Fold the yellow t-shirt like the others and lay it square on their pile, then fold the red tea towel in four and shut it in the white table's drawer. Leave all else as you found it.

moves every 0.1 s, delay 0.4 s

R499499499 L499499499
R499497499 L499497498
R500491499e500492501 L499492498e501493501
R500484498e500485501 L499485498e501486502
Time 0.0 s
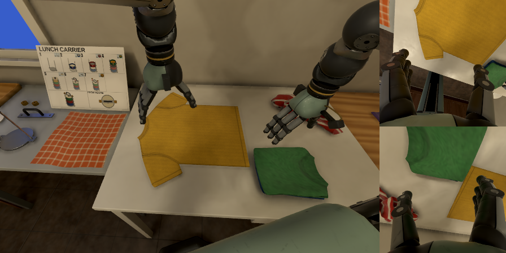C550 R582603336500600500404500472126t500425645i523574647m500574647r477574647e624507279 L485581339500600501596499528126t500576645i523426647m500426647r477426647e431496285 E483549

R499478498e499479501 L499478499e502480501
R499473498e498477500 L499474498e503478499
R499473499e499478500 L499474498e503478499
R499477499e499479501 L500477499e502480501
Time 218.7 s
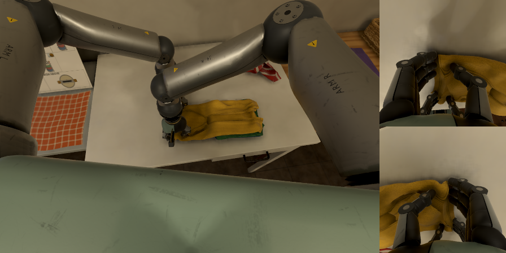C565 R488664322505600503400505497025t500477645i523519647m500520647r477520647e545550320 L485663354506600497600494505023t500522645i523481646m500481646r477481647e424549330 E506564

Ri500497500
R502501499t500504499m500496499 L501501499t500493497i500505499m500504499r500504499
Ri500498500m500496499r500497499 Lt500496499i500503500
R502502499t500502500m500496500r500498500 L501502499t500498500i500501500m500503500r500501500
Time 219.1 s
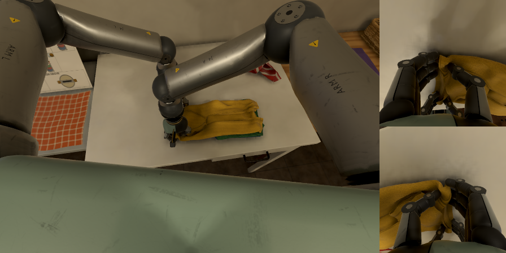C565 R489665321505600503400505497008t500489641i523513644m500515645r477514645e546550320 L486664353506600497600494504014t500516643i523483646m500484646r477485646e425549330 E506564

Rt500501501m500497500 Lt500499501
Rt500500501i500501501m500498500r500499500 Lt500501501i500499501m500501501r500499501
Rt500499501m500499500r500500501 Lt500502502
Rt500498502 Lt500503502i500499501r500499501
Rt500497502i500501501m500500501r500501501 Lm500500501r500499501
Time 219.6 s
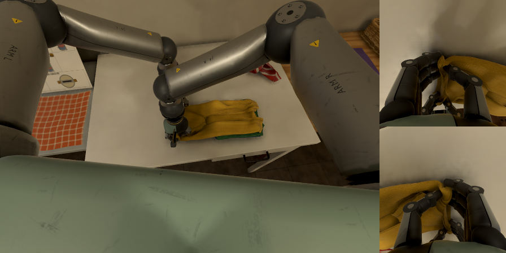C565 R489665322505600503400505496004t500491641i523510644m500513645r477511645e546550320 L487664353506600497600494504004t500509641i523489645m500488645r477490645e426550331 E506564

Rt500496502i500501501 Lt500503502
Ri500501501 Li500499501
hold
Rt500497502
Rt500497502i500501500
Rr500501501 Lt500503501
hold
Rt500499501i500499500m500499500r500499500 Lt500500501i500501500m500502500r500501500
Rt500504499i500496499m500497499r500497499 Lt500495498i500502499m500504499r500503499
Rt500508497i500494498m500494498r500495498 Lt500491496i500505498m500506498r500505498
Rt500509496i500494498m500493498r500494498 Lt500490496i500506498m500506498r500506498
R501503499
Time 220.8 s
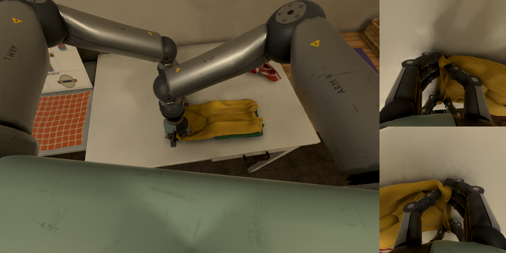C565 R489665322505600503400505497007t500489643i523513646m500513646r477512646e546550320 L487664354506600497600494504007t500512643i523488646m500488646r477488646e426550331 E506564

Rt500507497i500497499 L500503498500500501500
Lm500506498
Rt500507497 Lt500492497
hold
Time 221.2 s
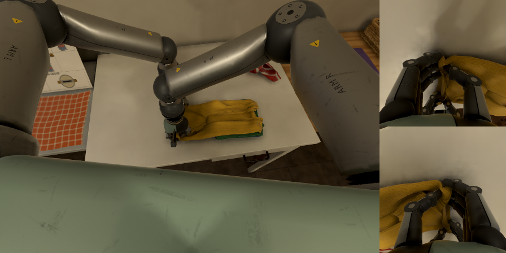C565 R489665322505600503400505497003t500492642i523507645m500513645r477509645e546550320 L487664354507600497600494504003t500509642i523492645m500489645r477493645e426550331 E506564

R501500499 L499501499
R501496499501499500500 L499496499499499501500m500507498
R502488499501498502500m500493498r500497499 L500489499499498502500
R503477498501497504500 L502479499499498504500
R504471496501496504500t500507497i500499500 L504473498499497504500t500492497i500502500r500502500
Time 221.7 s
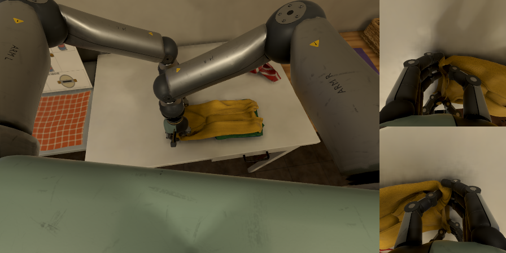C565 R489665322505600503400505496003t500492642i523506644m500512645r477508645e546550320 L487664354506600497600494504002t500509643i523493644m500489646r477493644e426550331 E506564

R505470496501496502500m500492498 L505471497499497503500
R507471496501497501500e511477499 L504472496499497501500i500503499r500503499
R509472496500497501500i500499500r500498500 L505472497500497500500t500492496m500509497r500503499
R511473496500497500500 L507474497500497501500i500503499
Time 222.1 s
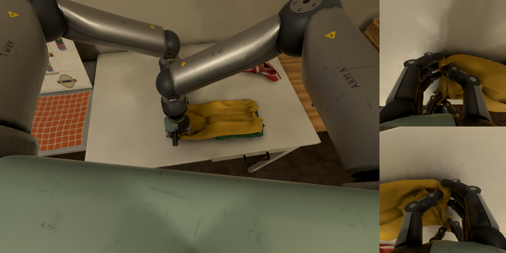C565 R490658321502600505400502493002t500493642i523505644m500513646r477506644e550546320 L487658353502600495600498507002t500508642i523493644m500488646r477493644e428547330 E506564

R514474496500496500500r500498499 L511474497500496501500
R515477496500496500500i500499500m500491497r500498499 L511477496500496500500
R512484497500497500500t500507497r500498499 L508484497500497500500
R507492498 L504491498
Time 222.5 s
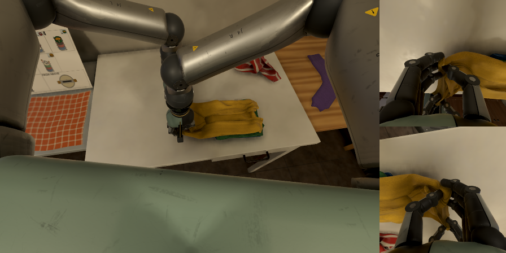C565 R493646320499600506401500488001t500494642i523505644m500513647r477506645e556536320 L489646352501600495599499512001t500507643i523494645m500488646r477495644e427540330 E506564

R502496499
hold
hold
Rr500498499
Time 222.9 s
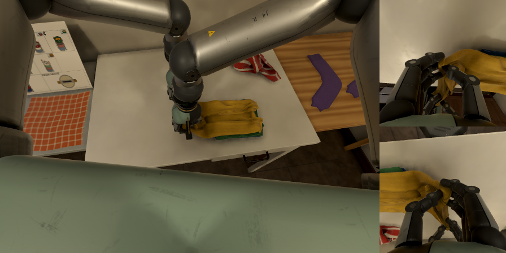C565 R498637319499600506401500483001t500493642i523504644m500513647r477505644e563529319 L492637351501600495599500517001t500507643i523494645m500488646r477496644e428535330 E506564

R501500498 B500498500
B502489500
B505475500
B507463501
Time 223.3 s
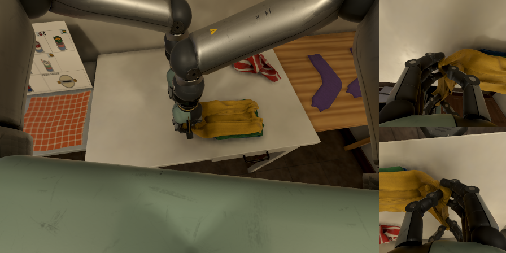C565 R499637319499600505401500483001t500494642i523504644m500513647r477505644e564529318 L493637351501600495599500517001t500507643i523494645m500488646r477496644e429535330 E506564

B508452500
B510445500
B511441501
B511439501
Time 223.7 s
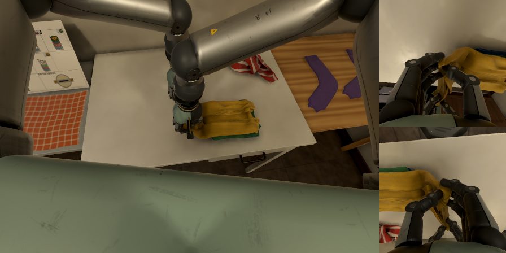C565 R500637319500600506401501483001t500494642i523504644m500513647r477505644e565529318 L494637351502600495599499517001t500507643i523494645m500488646r477496644e430535330 E506564

B510443500
B509448500
B508457500
B506467500
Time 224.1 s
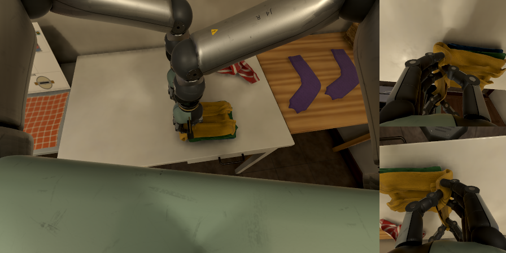C565 R499637319499600505401500483001t500494642i523504644m500513647r477505644e560529318 L493637351501600495599500517001t500507643i523494645m500488646r477496644e426535330 E506564

B503481500
hold
hold
hold
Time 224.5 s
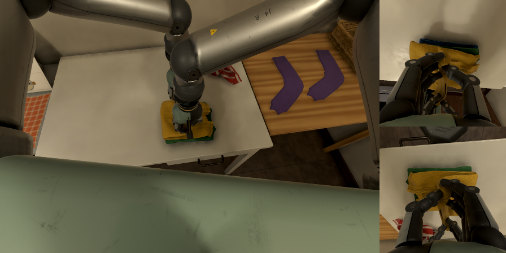C565 R498637319499600505401500483001t500494642i523504644m500513647r477505644e560529318 L492637351501600495599500517001t500507643i523494645m500488646r477496644e426535330 E506564

hold
hold
hold
hold
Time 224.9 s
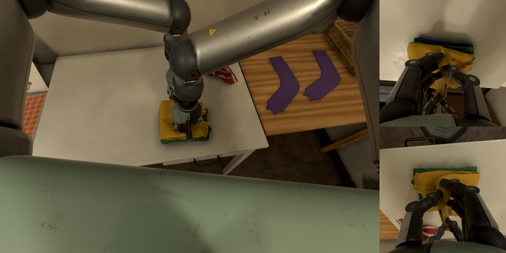C565 R498637319499600505401500483001t500494642i523504644m500513647r477505644e564529318 L492637351501600495599500517001t500507643i523494645m500488646r477496644e429535330 E506564

hold
hold
hold
hold
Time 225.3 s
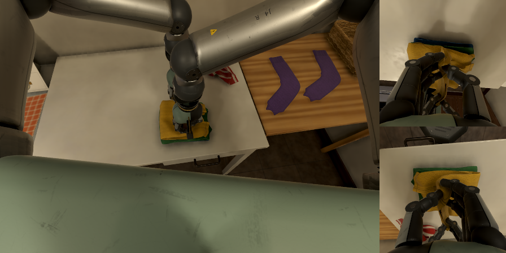C565 R499637319499600505401500483001t500494642i523504644m500513647r477505644e563529318 L492637351501600495599500517001t500507643i523494645m500488646r477496644e429535330 E506564

R502500499500500502500 L502499499500500502500
R504500499499500504500 L504500499500500504500
R507501499499500508500 L507501499499500506500
R509502500499500511500 L509503499498500509500e537497502
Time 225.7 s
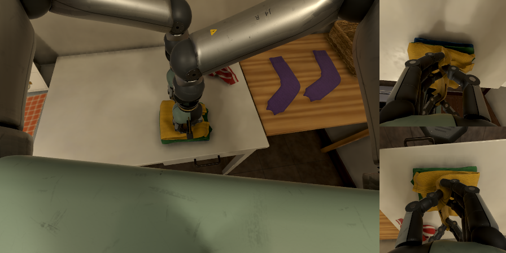C565 R499637319499600505401500483001t500494642i523504644m500513647r477505644e564529318 L493637351501600495599500517001t500507643i523494645m500488646r477496644e429535330 E506564

R510504500498500513500 L511504499498500510500e545493500
R511505499498500513500 L511505500499500511500
R511505499498500513500t500507497i500499499 L510506500499500511500
R510506500498500514500 L510507499499500511500e547506494
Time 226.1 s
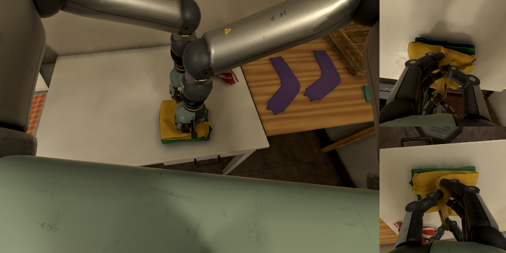C565 R500638319491599504402492483001t500494642i523504644m500513647r477505644e570530318 L495638351494600493598507517001t500507643i523494645m500488646r477496644e435535331 E506564

R510508500498500514500 L509508499499500511500e550504490
R511509500498500513500 L509508499499500511500e551509487
R511510500498500512500 L509509500499500510500
R509511500499501512500 L509511500499500509500
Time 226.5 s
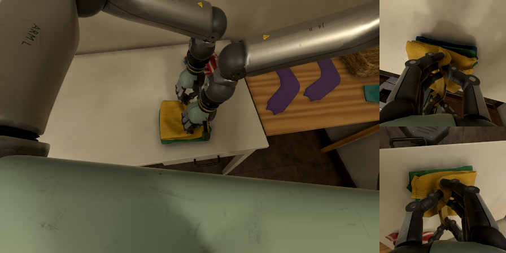C565 R504641319472596500405472484001t500494642i523504644m500513647r477505644e589537315 L498641351478597491596523517001t500507642i523494645m500488646r477496644e453534330 E506564

R506508500499501509500i500499500 L506509499499500507500
R504505499499500506500 L503505498499501505500
Rt500507497 L500502499m500510497
R499501499
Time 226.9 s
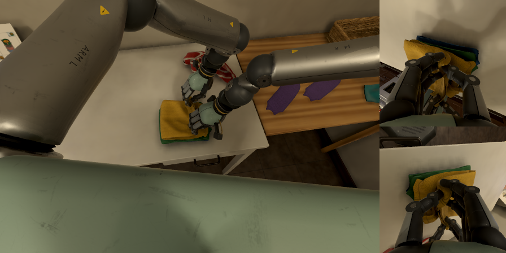C565 R508645319454589497413454485001t500494642i523504644m500513647r477505644e605546307 L502645351463592489591538516001t500507642i523494645m500488647r477496644e473537325 E506564

hold
Rm500490496r500497499
hold
hold
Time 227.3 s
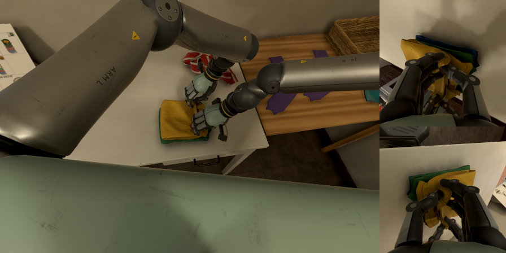C565 R509647319447585496416447486001t500495642i523503644m500513647r477505644e612551302 L504647351457590488588544515001t500507642i523494645m500488647r477496644e484544321 E506564

L498499499
L497499499
hold
hold
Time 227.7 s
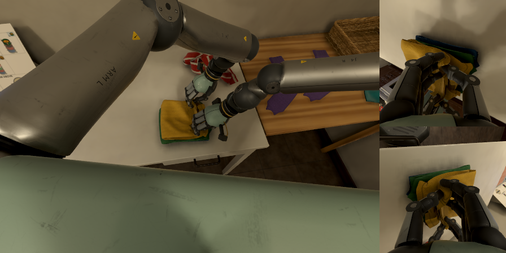C565 R509647319447585496416447486001t500495642i523503644m500514647r477505644e612551302 L504647351457590488588544515001t500507642i523494645m500488647r477496644e484544321 E506564

hold
hold
R501498499t500504498i500501500m500492497r500500499 L500498499t500495498i500500499m500507497r500499500
R502497499t500494501i500510502m500500499r500509502 L502497499t500505501i500492502m500499499r500491502
R503496499t500482502i500519502m500509499r500518502 L503496499t500517502i500483502m500489499r500481502
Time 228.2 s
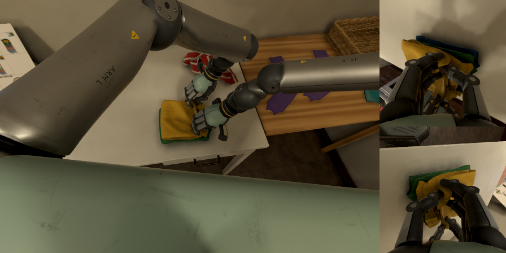C565 R509647319447585496416447486001t500495642i523503644m500514647r477505644e612551302 L503647351457590488588544515001t500507642i523494645m500488647r477496644e484543321 E506564

R504496500t500479503i500519502m500513500r500519502 L503496499t500521503i500481502m500486500r500481502
R504496501t500482502i500514501m500512500e501494500 L503496500t500518502r500486501
R503496500t500490501 L503496500t500510500i500493500
R502497500m500502500r500503500 L503497499t500504500
R503496500 L502496499500499499500
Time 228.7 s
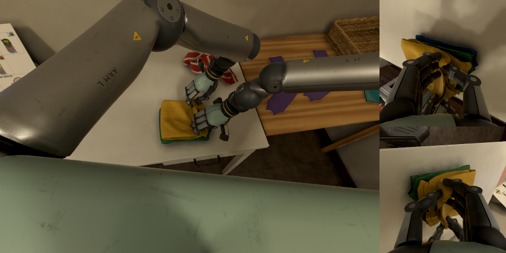C565 R511646319447585496416447486009t500489643i523512646m500515647r477513646e613550301 L505646351457590488588544515009t500512643i523487646m500485646r477487646e485543320 E506564

R506488501i500501500 L505488500500499498500
R508480500 L508480500501500496500
R508477500 L507478499501500494500e491476503
R506479500 L504478499501500493500
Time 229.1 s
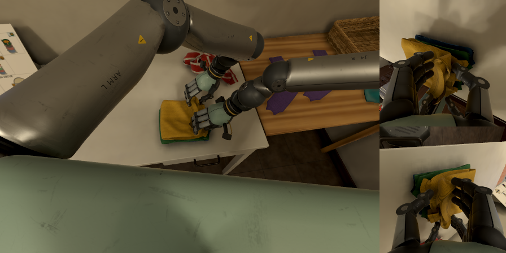C565 R512645319447585496416447486036t500473645i523526647m500527647r477526647e614548300 L507645352457590488588544515036t500528645i523474647m500474647r477474647e487544319 E506564

R504480500 L502479499501500491500
R503481500 L502481500502500490500
R501488500 L501488500501500494500
hold
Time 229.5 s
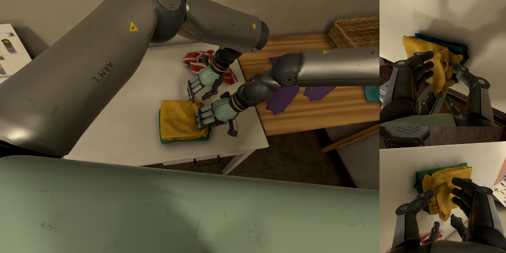C565 R516638320447585496416447486037t500472645i523526647m500526647r477526647e618544297 L510638352462592488591539516036t500528645i523474647m500474647r477474647e484537320 E506564

hold
hold
hold
hold
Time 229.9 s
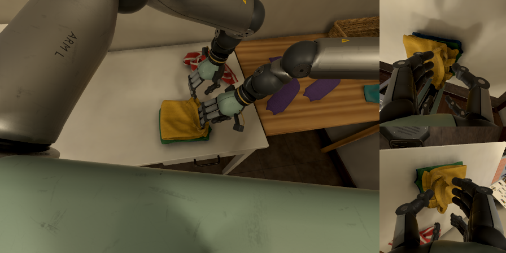C565 R518631320447585496416447486037t500472645i523526647m500526647r477526647e620540295 L512631353473596491595528516037t500528645i523474647m500474647r477474647e475528323 E506564

L497499499
R497500499
L498499498
hold
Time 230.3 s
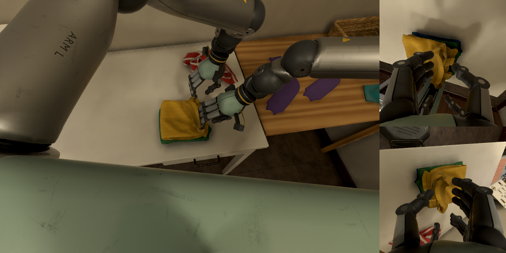C565 R518631320447585496416447486037t500472645i523526647m500526647r477526647e620540295 L512631353473596490595528516037t500528645i523474647m500474647r477474647e474528323 E506564

hold
hold
Lt500512501
Lt500513501
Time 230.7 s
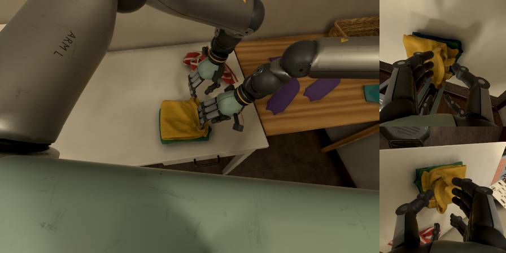C565 R517631320447585496416447486037t500472645i523526647m500526647r477526647e620541295 L512631352473596490595528516037t500528645i523474647m500474647r477474647e474528323 E506564

Lt500513501
R499499499 Lt500509501
Lt500507501
Lt500506501
Lt500505501
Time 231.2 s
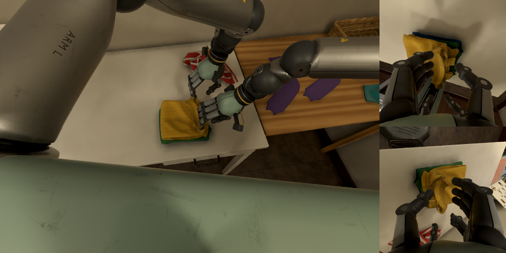C565 R517631320447585496416447486037t500472645i523526647m500526647r477526647e620541295 L512631352473596490595528516046t500537646i523474647m500474647r477474647e474528323 E506564

Lt500505501
Lt500505501
Lt500505500
Lt500505500
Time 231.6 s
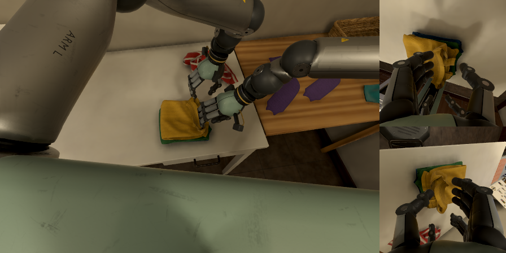C565 R517631320447585496416447486037t500472645i523526647m500526647r477526647e620541295 L512631352473596490595528516054t500545647i523474647m500474647r477474647e474528323 E506564

Lt500505500
Lt500504500
Lt500504500
L499499499t500504500
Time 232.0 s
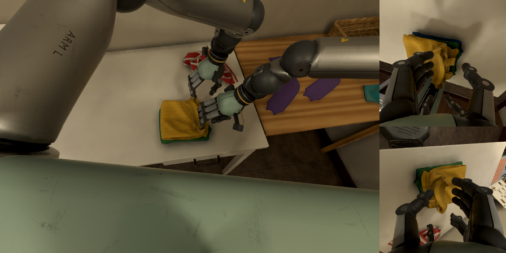C565 R517631320447585496416447486037t500472645i523526647m500526647r477526647e620541295 L512631352473596490595528516059t500551648i523474647m500474647r477474647e474528323 E506564

L500499499t500504500
Lt500504500
Lt500504500
Lt500504500
Lt500504500
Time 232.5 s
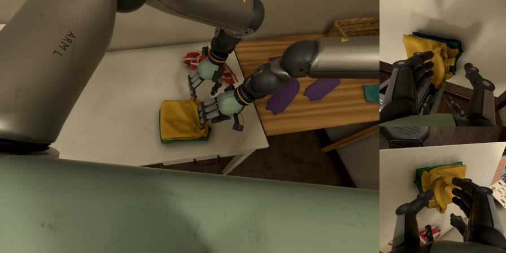C565 R517631320447585496416447486037t500472645i523526647m500526647r477526647e620541295 L512631352473596490595528516065t500557648i523474647m500474647r477474647e474528323 E506564

Rt500486501 Lt500504500
Rt500487501 Lt500504500
Rt500487501 Lt500505499
Rt500491501 Lt500505499
Rt500493501 Lt500505499
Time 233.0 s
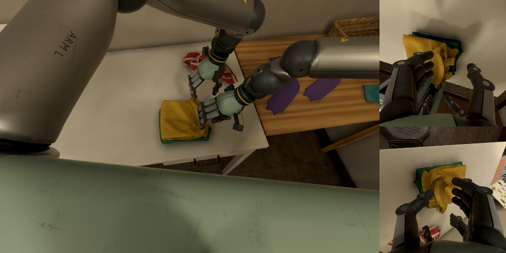C565 R517631320447585496416447486037t500472645i523526647m500526647r477526647e620541295 L512631352473596490595528516071t500563648i523474647m500474647r477474647e474528323 E506564

Rt500495501 Lt500505499
Rt500495501 Lt500505499
Rt500495501 Lt500505498
Rt500495500 Lt500506498
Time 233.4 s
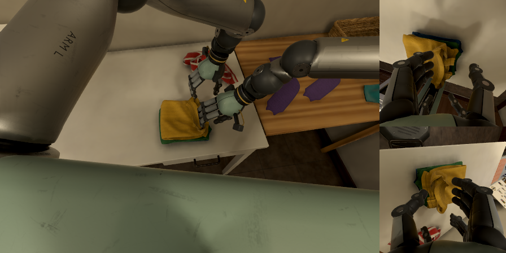C565 R517631320447585496416447486051t500457647i523526647m500526647r477526647e620541295 L512631352473596490595528516076t500568647i523474647m500474647r477474647e474528323 E506564

Rt500495500 Lt500506498
Rt500495500 Lt500505498
Lt500506497
Rt500496500 Lt500504498
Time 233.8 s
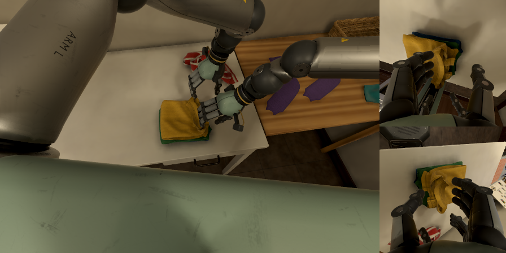C565 R517631320447585496416447486057t500451648i523526647m500526647r477526647e620541295 L512631352473596490595528516082t500574646i523474647m500474647r477474647e474528323 E506564

Rt500496500
hold
R500499499t500497500
Rt500497500 Lt500499500
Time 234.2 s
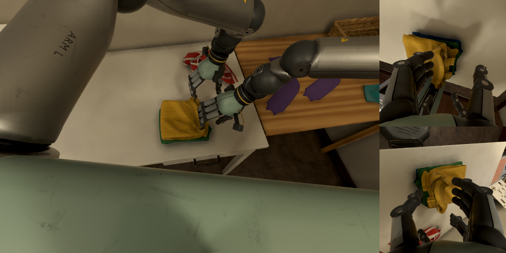C565 R517631320447585496416447486062t500447648i523526647m500526647r477526647e620541295 L512631352473596490595528516089t500580643i523474647m500474647r477474647e474528323 E506564

Rt500497500
Rt500497500 Lt500500499
Rt500497500
R498499499t500497500 L498499499500500499500t500501500
R496499499501500498500t500497500 L495499499500500498500t500499501
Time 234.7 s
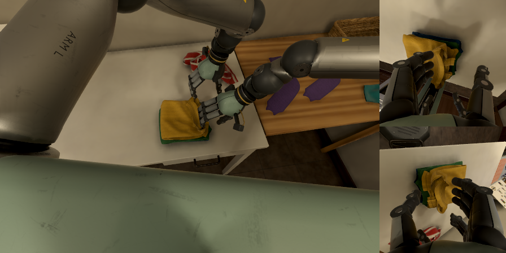C565 R518631320447585496416447486066t500443648i523526647m500526647r477526647e620540295 L512631352473596490595528516091t500582642i523474647m500474647r477474647e474528323 E506564

R493499500502500495500t500497500 L491499499501500496500t500499501
R487500501502500491500t500496500 L486499499501499494500t500500501
R483500501502500488500t500496500e465483526 L482499498501499491500t500501500
R481500501503500485500t500496499 L479499497501500489500
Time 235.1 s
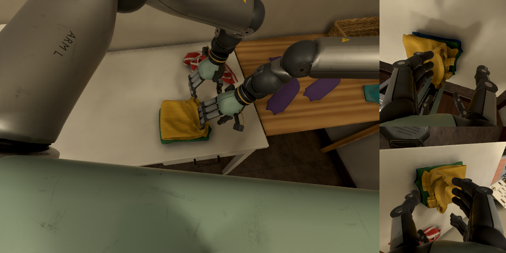C565 R518631320447585496416447486069t500439648i523526647m500526647r477526647e620540295 L512631352474596490595528516091t500582642i523474647m500474647r477474647e474528323 E506564

R481501500503500484500t500495499 L479500497501500489500
R481503498503500485500t500495499 L480505496501500491500t500500499
R482505496503500485500t500496499 L482511495501500492500
R482511495503500484500t500495499 L487517495501500492500
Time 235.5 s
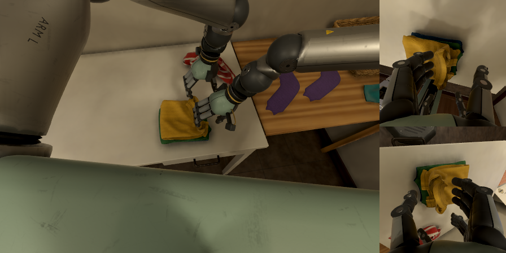C565 R513631321457590499411458485074t500435648i523526647m500526647r477526647e610536303 L507631352482598491597519517090t500582642i523474647m500474647r477474647e460526327 E506564

R483517495502500485500t500495498 L491521496501500493500t500501500
R489522496502500487500t500495498 L495521498500500495500t500499501
R496524498502500490500t500494498 L499520499500500497500t500500501
R501521499501500493500t500496499 L501515499501500498500
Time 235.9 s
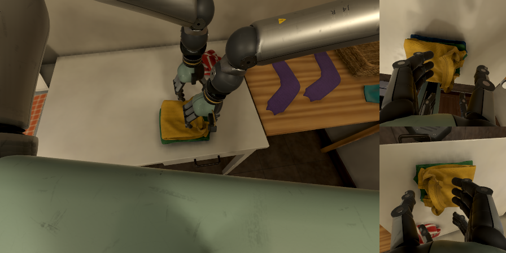C565 R507633321479598503403480483079t500429647i523526647m500526647r477526647e588529313 L499633351496600493598505517090t500581642i523474647m500474647r477474647e442526329 E506564

R502514499501500496500t500496498e485506502 L502509498t500501500
R502507498t500496498 L501504499
hold
hold
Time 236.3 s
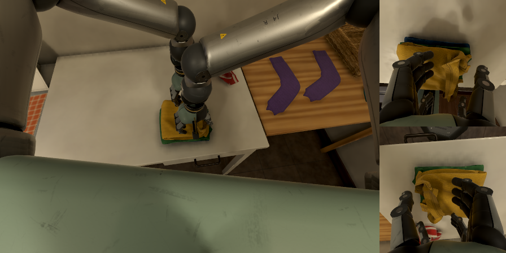C565 R502642321499600507402500483085t500424645i523526647m500526647r477526647e567532319 L497643351504600494599497517090t500582643i523474647m500474647r477474647e435533330 E506564

R500499499
hold
hold
R501499499 L501499498
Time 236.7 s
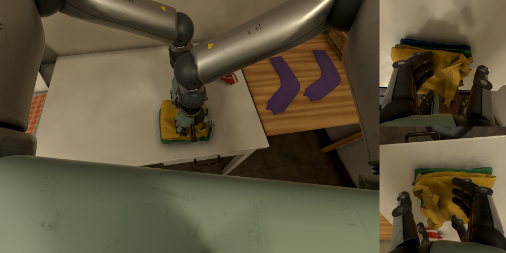C565 R502646321503600508402504483090t500419643i523526647m500526647r477526647e562533319 L497645351505600494598496517091t500582642i523474647m500474647r477474647e434534331 E506564

L502499498
hold
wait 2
R505501500500501499500 L501502500500500499500
R510503500500501498500 L503505500499500498500
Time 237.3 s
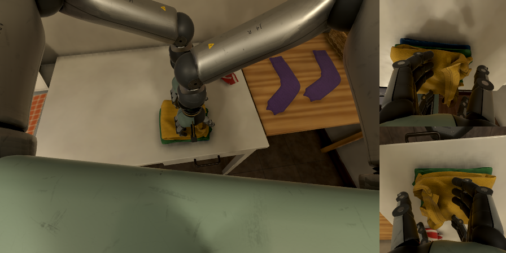C565 R503645321502600508402504483091t500418642i523526647m500526647r477526647e563533319 L498645351505600494598496517091t500582642i523474647m500474647r477474647e435534331 E506564

R511504500500500498500 L506506500500500498500
R510504501500500498500 L508504500501500498500
R511502501501500498500 L511501501501500498500
R512499500501500498500 L513499501500500498500
R514498501 L514498501
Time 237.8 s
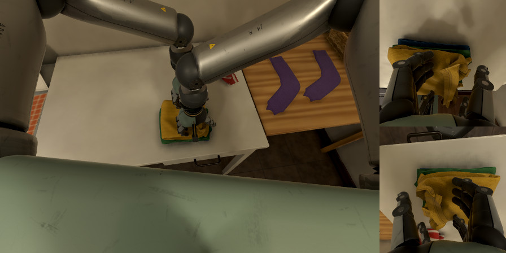C565 R505646321504600508401505484091t500418642i523526647m500526647r477526647e563533319 L498647351506600493598495517091t500582642i523474647m500474647r477474647e435536331 E506564

R514497502 L513497501
R512495501 L513495501
R510493501 L511493501
R509491500 L509491501
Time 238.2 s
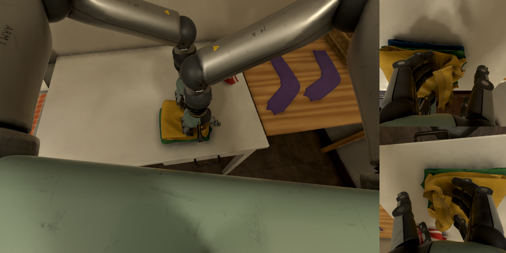C565 R509647322507599508402508483091t500418642i523526647m500526647r477526647e565533319 L503648352509599494598492517091t500582642i523473647m500474647r477474647e437537331 E506564

R508490500 L507490500
R507490500e505491497 L507490500
R506491501 L506491500
R504495500 L504494500
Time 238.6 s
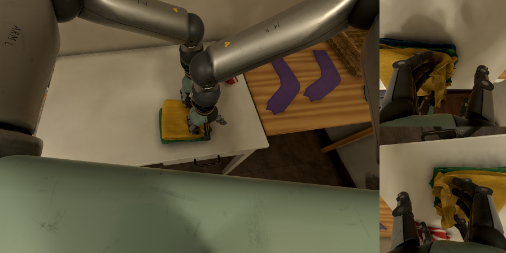C565 R515645323507599508402508483091t500418642i523526647m500526647r477526647e570532318 L508646353510599494598492517091t500582642i523473647m500474647r477474647e441537331 E506564

hold
hold
hold
hold
